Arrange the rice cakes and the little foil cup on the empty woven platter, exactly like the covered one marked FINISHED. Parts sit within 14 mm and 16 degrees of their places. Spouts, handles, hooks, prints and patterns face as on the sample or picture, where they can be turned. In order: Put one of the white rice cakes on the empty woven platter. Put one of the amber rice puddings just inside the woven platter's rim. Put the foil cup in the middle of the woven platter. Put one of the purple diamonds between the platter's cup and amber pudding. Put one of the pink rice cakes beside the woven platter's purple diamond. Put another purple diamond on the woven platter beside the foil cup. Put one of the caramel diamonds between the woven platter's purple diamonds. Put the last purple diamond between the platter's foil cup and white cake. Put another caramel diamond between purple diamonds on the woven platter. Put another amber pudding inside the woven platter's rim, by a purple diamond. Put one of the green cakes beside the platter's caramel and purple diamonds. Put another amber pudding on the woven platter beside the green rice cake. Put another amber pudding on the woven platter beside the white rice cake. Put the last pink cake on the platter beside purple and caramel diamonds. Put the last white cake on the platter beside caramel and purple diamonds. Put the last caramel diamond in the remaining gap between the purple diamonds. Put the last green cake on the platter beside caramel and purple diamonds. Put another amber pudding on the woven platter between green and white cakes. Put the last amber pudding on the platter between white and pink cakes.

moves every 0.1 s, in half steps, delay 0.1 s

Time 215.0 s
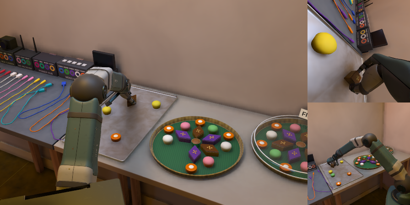C533 R469710582542586528464488592022t515520624i515572625m506543572e450628463

R500500500m500500498
R500490500m500500498
R500478500
R500462500
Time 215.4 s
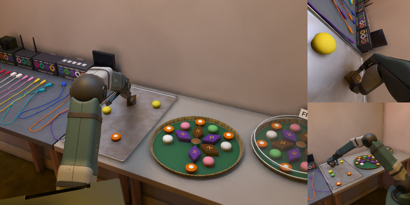C533 R470709582542586528464488592021t516521624i515572625m506543569e450628463

R502454495
R512456476500502500500
R527464453500506500500
R540474431500508500500
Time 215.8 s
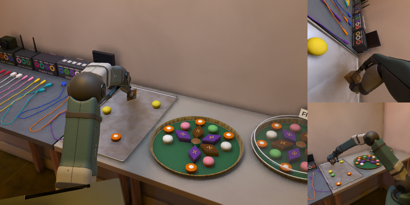C533 R471701579542586527464488593021t516522624i515571625m506543569e449625459

R549482420500510500500
R552490412500512500500
R553492409500512500500
R553494409498514501500
